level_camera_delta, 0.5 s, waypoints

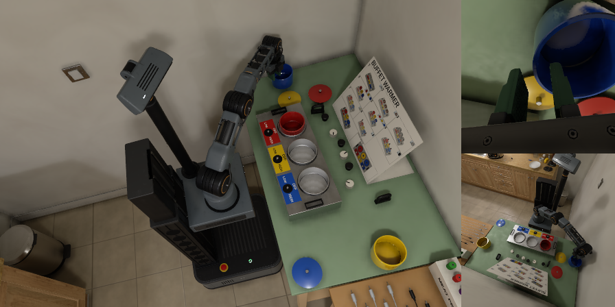R -14 1285 1154, 0 100 -1, 74 1 68, 28. Base. Camera 2240, -15 86 49, 98 17 0

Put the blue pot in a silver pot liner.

R499527499500500500490 B500500500
